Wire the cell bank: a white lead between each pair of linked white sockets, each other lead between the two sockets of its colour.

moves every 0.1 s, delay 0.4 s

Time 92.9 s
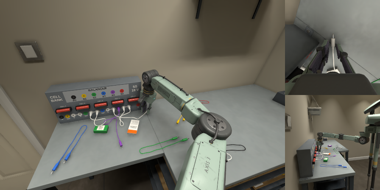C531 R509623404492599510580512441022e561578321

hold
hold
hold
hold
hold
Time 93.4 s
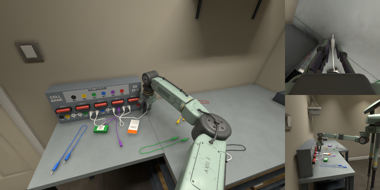C531 R509624404492599510580512441014e561578321

hold
hold
hold
R500494500e500493499
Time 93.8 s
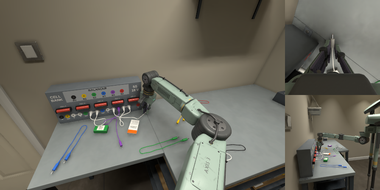C531 R509624404492599510580512441011e561578321

R500486499
R502473496
R503463490
R506456478e512478488
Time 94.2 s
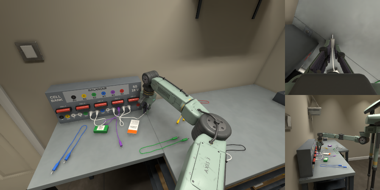C531 R509624404492599510580512441010e561578321

R509454467e519476481
R509453460499499500500e521476477
R505455458499498500500
R491460459499494499500e509474483
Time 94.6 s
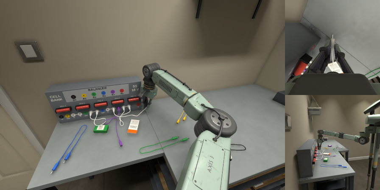C531 R510611401492599511579513441010e561572320

R475466460499490498500e500467487
R457479468500485496500e488474500
R445492477501482496500e479486513
R439502484502480496500e473493521
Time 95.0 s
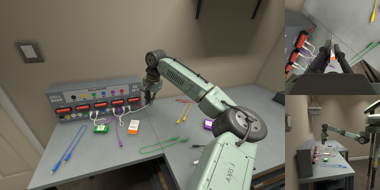C531 R513592384492599511581513442010e570563311

R438507487503479497500e470497523
R441518493503477497500e469504524
R446530500504476497500e470511524
R453540507504476497500e473518523
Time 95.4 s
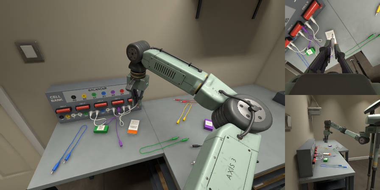C531 R494584371495599511592508462010e566552310

R460545511505476497500e477522520
R467543514505479498500e480522517
R472538514504483499500e484520513
R481528514503488500500
